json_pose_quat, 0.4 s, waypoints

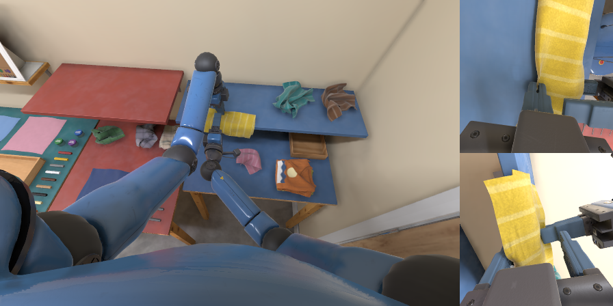R 612 112 1128, 100 3 -4, 4 0 100, 72. L 661 106 1147, 6 -15 -99, -99 12 -8, 2. Base. Camera 97 7 1754, 51 6 -86, 11 -99 0
{"right": {"position": [0.612, 0.112, 1.128], "rotation": [0.484, 0.504, 0.516, 0.497], "gripper": 0.072}, "left": {"position": [0.661, 0.106, 1.147], "rotation": [0.027, 0.658, -0.748, 0.079], "gripper": 0.002}, "base": [0.000, 0.000, 0.000]}

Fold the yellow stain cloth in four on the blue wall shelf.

{"right": {"position": [0.595, 0.111, 1.139], "rotation": [0.482, 0.510, 0.518, 0.489]}, "left": {"position": [0.661, 0.106, 1.146], "gripper": 0.000}}
